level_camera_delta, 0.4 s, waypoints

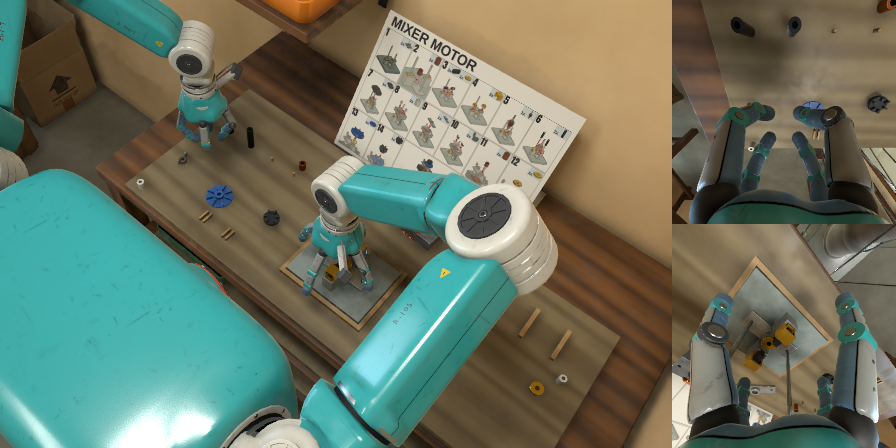R 50 922 524, 0 100 0, -77 0 64, 126, tips 0 -73 123, 73 0 123, 0 73 123, -73 0 123. L -193 915 785, 0 100 0, 100 0 9, 32, tips 0 23 123, 22 0 123, 0 -22 123, -23 0 123. Base. Camera 1034, 5 84 54, 100 -6 0

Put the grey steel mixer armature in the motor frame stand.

R504447500500500500475t500516499i481500500m500483500r519500500 L500500500t500500500i500500500m500500500r500500500
